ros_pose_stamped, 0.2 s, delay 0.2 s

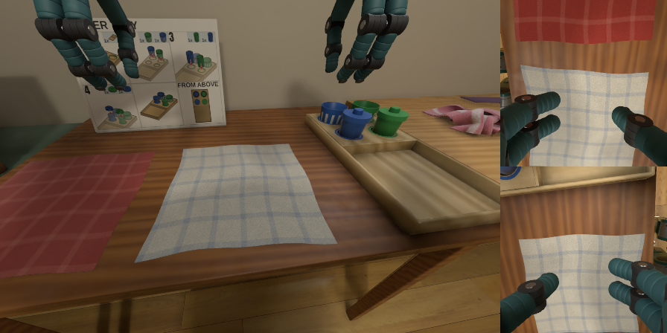R 472 -131 224, 1 1 -100, -100 -7 -1, 44, tips 0 -31 145, 12 30 146, -12 30 146. L 451 174 220, 0 0 -100, 100 8 0, 46, tips 0 34 145, 12 -29 147, -12 -29 147. Base. Head 0 38. Camera 193 0 260, 79 0 -62, 0 -100 0
right_pose: {position: {x: 0.4721, y: -0.1305, z: 0.2241}, orientation: {x: -0.733, y: 0.680, z: -0.002, w: 0.006}}
right_gripper: {position: 0.0439}
right_thumb: {thumb_x: 0.0000, thumb_y: -0.0310, thumb_z: 0.1451}
right_index: {index_x: 0.0115, index_y: 0.0300, index_z: 0.1465}
right_middle: {middle_x: -0.0115, middle_y: 0.0301, middle_z: 0.1465}
left_pose: {position: {x: 0.4506, y: 0.1744, z: 0.2196}, orientation: {x: -0.678, y: -0.735, z: 0.001, w: 0.002}}
left_gripper: {position: 0.0456}
left_thumb: {thumb_x: 0.0000, thumb_y: 0.0341, thumb_z: 0.1452}
left_index: {index_x: 0.0115, index_y: -0.0286, index_z: 0.1466}
left_middle: {middle_x: -0.0115, middle_y: -0.0286, middle_z: 0.1466}
base: {forward: 0.0000, left: 0.0000, turn_left: 0.000}
head: {pan: -0.001, tilt: 0.665}

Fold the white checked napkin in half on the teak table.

right_pose: {position: {x: 0.4731, y: -0.1294, z: 0.2132}, orientation: {x: -0.732, y: 0.681, z: -0.002, w: 0.006}}
right_gripper: {position: 0.0355}
right_thumb: {thumb_x: 0.0000, thumb_y: -0.0270, thumb_z: 0.1451}
right_index: {index_x: 0.0115, index_y: 0.0250, index_z: 0.1465}
right_middle: {middle_x: -0.0115, middle_y: 0.0251, middle_z: 0.1465}
left_pose: {position: {x: 0.4506, y: 0.1724, z: 0.2087}, orientation: {x: -0.680, y: -0.733, z: 0.001, w: 0.000}}
left_gripper: {position: 0.0354}
left_thumb: {thumb_x: 0.0000, thumb_y: 0.0271, thumb_z: 0.1452}
left_index: {index_x: 0.0115, index_y: -0.0244, index_z: 0.1463}
left_middle: {middle_x: -0.0115, middle_y: -0.0244, middle_z: 0.1463}
